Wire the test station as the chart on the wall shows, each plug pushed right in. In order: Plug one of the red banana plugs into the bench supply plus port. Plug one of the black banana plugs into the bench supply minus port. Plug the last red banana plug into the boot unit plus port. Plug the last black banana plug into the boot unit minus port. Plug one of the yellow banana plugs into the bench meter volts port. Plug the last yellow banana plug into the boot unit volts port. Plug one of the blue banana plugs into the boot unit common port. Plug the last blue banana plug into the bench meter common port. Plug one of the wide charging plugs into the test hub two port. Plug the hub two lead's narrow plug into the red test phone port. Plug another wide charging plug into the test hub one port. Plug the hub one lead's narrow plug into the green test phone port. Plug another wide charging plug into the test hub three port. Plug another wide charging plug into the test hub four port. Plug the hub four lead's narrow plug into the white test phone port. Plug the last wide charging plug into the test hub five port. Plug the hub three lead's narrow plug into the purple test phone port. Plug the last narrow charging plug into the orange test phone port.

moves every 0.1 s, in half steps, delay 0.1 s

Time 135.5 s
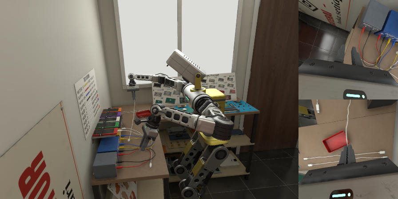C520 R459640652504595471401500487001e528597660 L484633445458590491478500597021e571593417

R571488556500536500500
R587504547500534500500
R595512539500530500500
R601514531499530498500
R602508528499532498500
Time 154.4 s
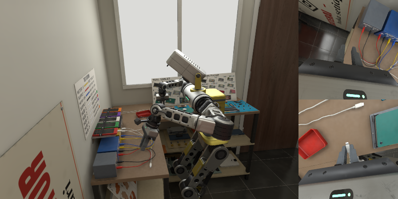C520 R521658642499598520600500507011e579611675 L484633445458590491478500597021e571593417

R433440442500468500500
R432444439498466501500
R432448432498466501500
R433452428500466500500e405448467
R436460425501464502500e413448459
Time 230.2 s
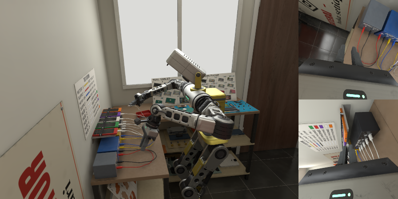C520 R451640614430519432501597526007e558615673 L484633445458590491478500597021e571592417

R501506446471484500500e484584473
R484508444469484501500e469596459
R465508450473486500500e455592446
R454508463485492498500e450566450
R453506482494498500500e455538461
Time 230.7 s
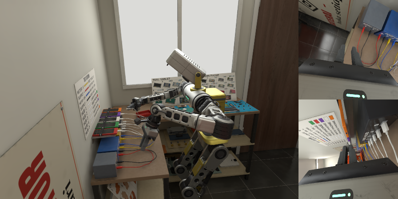C520 R447642601440501420500600501007e551637664 L484633445458590491478500597021e571592417

R472502496e475516480
R492500500500500500500e492504494
R500500500
hold
R498500501
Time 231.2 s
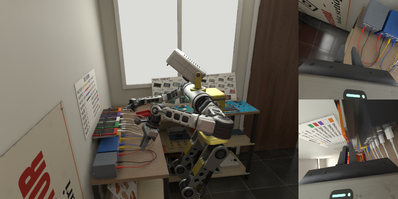C520 R442643599440500420500600500007e545642659 L484633445458590491478500597021e571592417

R496498501
R492498500e491506492
R487498500e490510488
R485500500e488510489
R485500500e486506489
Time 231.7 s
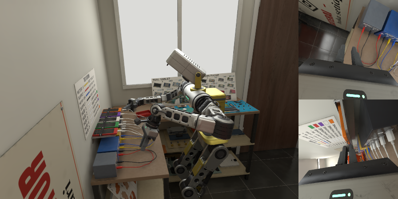C520 R440642599440500420500600500007e544643658 L484633445458590491478500597021e571592417

R483500499
R477500499
R474500497
R479500498
R485500498
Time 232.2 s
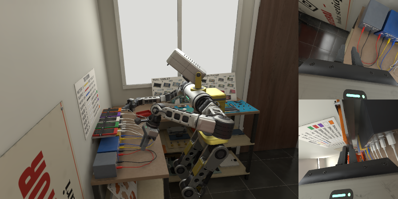C520 R438643600442500419500600500007e541644655 L484632445458590491478500597021e571592417

R493500498
R500498500
hold
R499498498e501506498
hold
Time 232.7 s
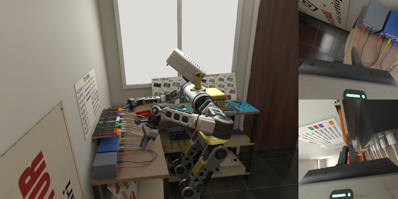C520 R438642600440500420500600500007e542644656 L484633445458590491478500597021e571592417

hold
R499500498500500500514
hold
hold
hold
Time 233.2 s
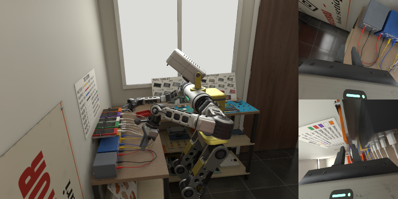C520 R438642599440500420500600500021e542644656 L484633445458590491478500597021e571592417

R502500506
R509500522502502501500
R517498543504504501506
R526492561511508501500e539484528
R528484573519512501516e547468538
R529476577525514499500
